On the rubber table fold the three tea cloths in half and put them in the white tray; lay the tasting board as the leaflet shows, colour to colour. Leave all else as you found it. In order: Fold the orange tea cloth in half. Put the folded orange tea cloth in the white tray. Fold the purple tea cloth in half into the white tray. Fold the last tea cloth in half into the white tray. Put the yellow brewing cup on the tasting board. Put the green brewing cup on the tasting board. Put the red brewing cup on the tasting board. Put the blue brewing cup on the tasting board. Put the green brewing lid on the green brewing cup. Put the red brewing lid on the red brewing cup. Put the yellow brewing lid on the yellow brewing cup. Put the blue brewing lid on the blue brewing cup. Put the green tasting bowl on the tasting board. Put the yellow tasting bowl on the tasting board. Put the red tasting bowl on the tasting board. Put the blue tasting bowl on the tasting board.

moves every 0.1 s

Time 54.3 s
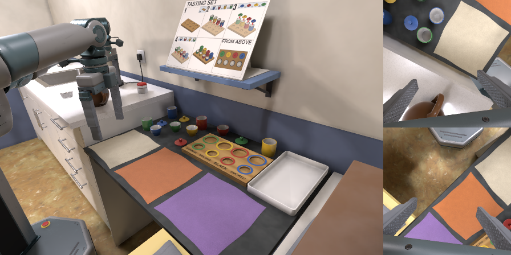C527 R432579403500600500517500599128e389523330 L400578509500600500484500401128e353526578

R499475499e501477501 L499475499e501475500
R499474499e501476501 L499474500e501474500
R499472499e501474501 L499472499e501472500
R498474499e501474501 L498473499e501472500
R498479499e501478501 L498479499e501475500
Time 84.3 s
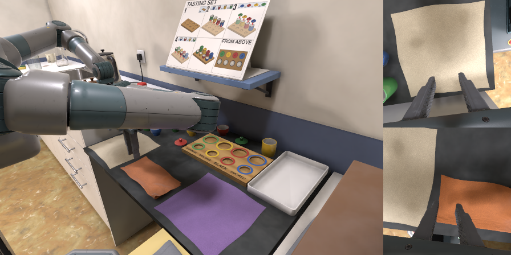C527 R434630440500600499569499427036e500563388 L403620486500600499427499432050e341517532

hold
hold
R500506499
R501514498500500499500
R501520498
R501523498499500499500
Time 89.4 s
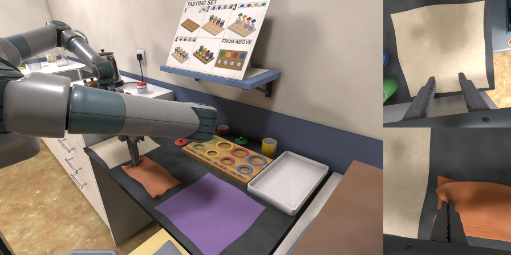C527 R435641439502600498569497427003e499569386 L403620486500600499427499432050e341517532

hold
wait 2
R502501497
hold
R502501496
hold
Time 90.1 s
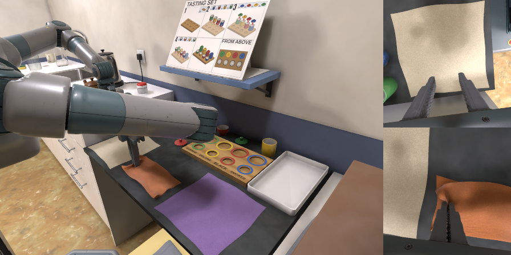C527 R435641439502600498569497427003e499569386 L403620486500600499427499432050e341517532

R502501496
hold
hold
R502501497
hold
R502501496
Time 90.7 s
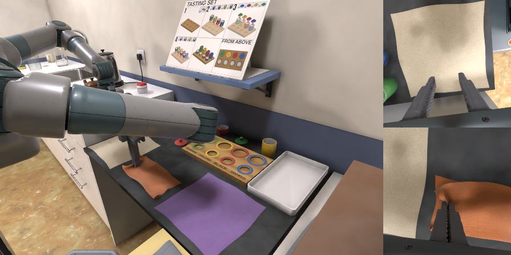C527 R436641438502600498569498427003e499569385 L403620486500600499427499432050e341517532

hold
hold
hold
hold
R499498499499500498540
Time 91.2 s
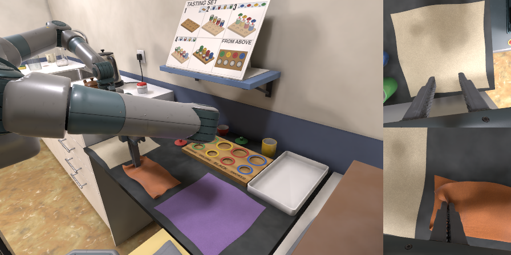C527 R436641438502600498569497427003e500569385 L403620486500600499427499432050e341517532

R498496501498500498540
R496494503497500497534
R495493504496500497500
R496494503497500497500
R497496502497500497500
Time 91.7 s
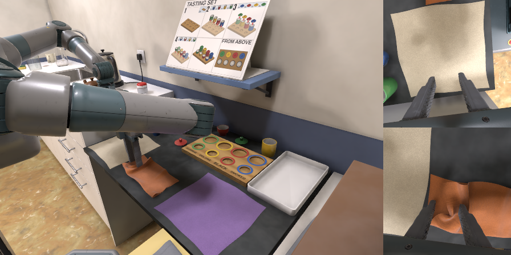C527 R435639439506600494568491427050e497568390 L403620486500600499427499432050e341517532

R499500501
R499503500
R500505499
R499505499
R500504499
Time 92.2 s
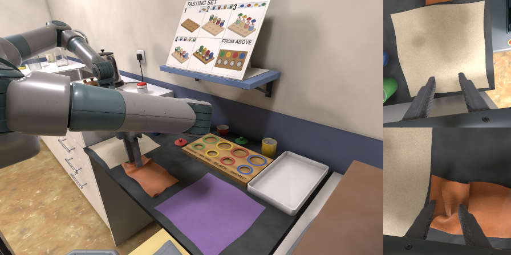C527 R434640440507599493568490428050e496568392 L403620486500600499427499432050e341517532

hold
hold
R500502498500500500490
hold
hold
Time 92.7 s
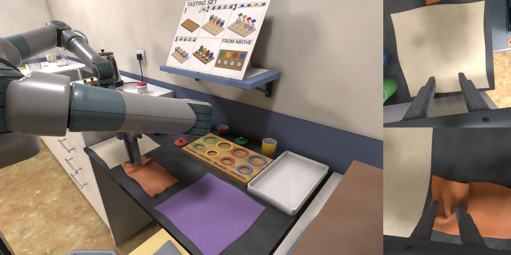C527 R434640440507600493568491428040e496568392 L403620486500600499427499432050e341517532

hold
hold
hold
R501502498499500499490
R501502497
hold
R501502497
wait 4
R501502497500501500490
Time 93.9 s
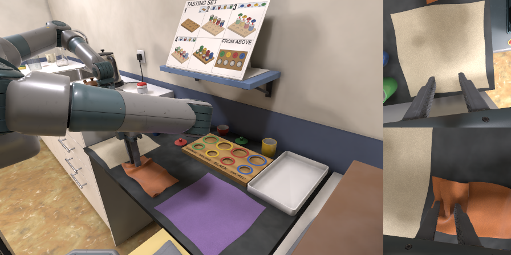C527 R434641440507600493568490428030e496568392 L403620486500600499427499432050e341517532

hold
R502502497
R501502497
hold
hold
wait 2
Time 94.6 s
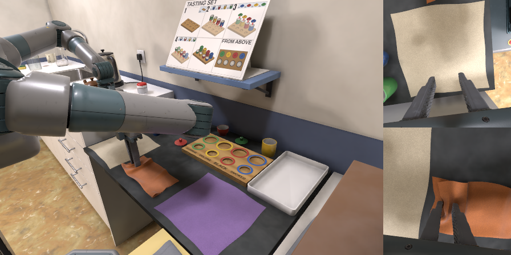C527 R434641439507600494568491427021e496569391 L403620486500600499427499432050e341517532

R502502497499500499492
hold
R502502497499500499497
hold
R501502497
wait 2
